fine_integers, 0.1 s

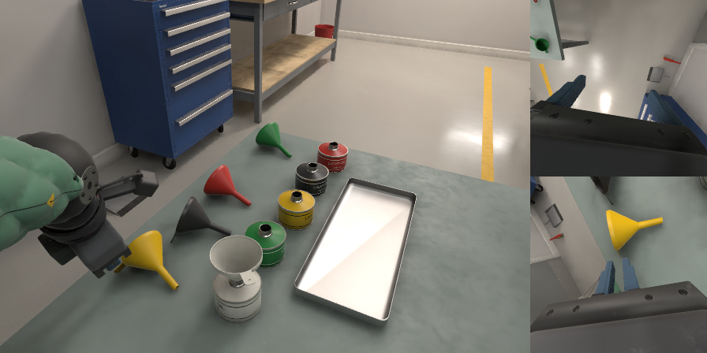R 461 -512 70, 30 29 -91, -11 -94 -34, 15. L 911 -28 460, 0 0 -100, 0 100 0, 110. Camera 269 -907 460, 69 46 -55, 56 -83 1
46068,-51183,7036,-27802,2274,-3977,1536,91114,-2786,45973,11,-31401,-30,11000

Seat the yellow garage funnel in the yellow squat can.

46896,-50366,4359,-27810,2284,-3977,1536,91193,-2873,45890,-6,-31400,-17,11000
